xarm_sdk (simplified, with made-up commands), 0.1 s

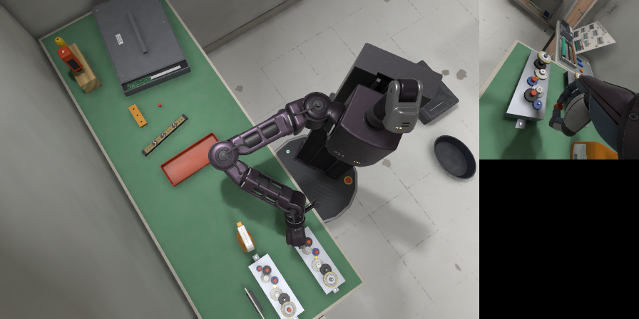R 412 -27 963, -1 0 -100, 80 60 -1, 3, tips 15 27 90, 16 49 92, 6 37 56, -8 34 50, -18 34 45. Base. Camera 545 -176 2234, -22 -12 -97, -45 89 0
arm.set_servo_cartesian([411.5, -26.6, 962.8, -179.6, 0.0, 126.9])
arm.set_gripper_position(34)
arm.move_thumb(14.7, 26.9, 90.3)
arm.move_index(15.5, 48.9, 91.7)
arm.move_middle(5.8, 36.6, 55.7)
arm.move_ring(-8.0, 34.4, 50.0)
arm.move_little(-18.0, 34.1, 45.2)
base.move(0.0, 0.0, 0.0)

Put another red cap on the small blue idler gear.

arm.set_servo_cartesian([414.1, -4.1, 951.4, -179.8, 0.1, 125.8])
arm.set_gripper_position(3)
arm.move_thumb(14.6, 30.6, 89.0)
arm.move_index(16.1, 45.2, 89.9)
arm.move_middle(5.8, 36.6, 55.6)
arm.move_ring(-8.0, 34.5, 49.9)
arm.move_little(-17.8, 34.2, 45.2)
base.move(0.0, -0.1, 0.0)
